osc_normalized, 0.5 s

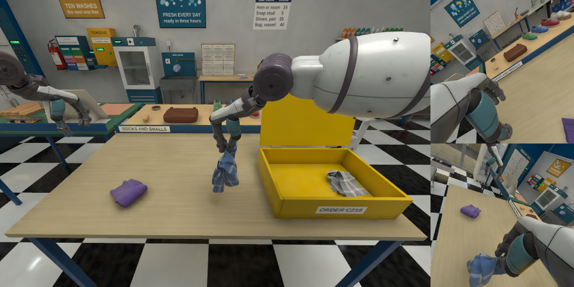R 693 -31 234, 1 -1 -100, 65 76 0, 0, tips 20 43 152, 33 60 154, 7 59 153. L 800 520 255, 0 0 -100, -100 0 0, 60, tips 21 -18 153, 34 -98 154, 9 -99 154. Base. Head 0 32. Camera 246 0 520, 85 0 -52, 0 -100 0

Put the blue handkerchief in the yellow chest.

[0.005, -0.124, 0.108, 0.003, -0.001, -0.201, 1.00, 0.000, 0.000, 0.000, 0.000, 0.000, 0.000, 0.000, 0.000, 0.000, 0.000, 0.000, 0.000, 0.000, 0.000, 0.000, -0.02, 0.000, 0.000, 0.000, 0.000, 0.000, 0.000, 0.000, 0.000, 0.000, 0.000, 0.000, 0.000, 0.000, 0.000]
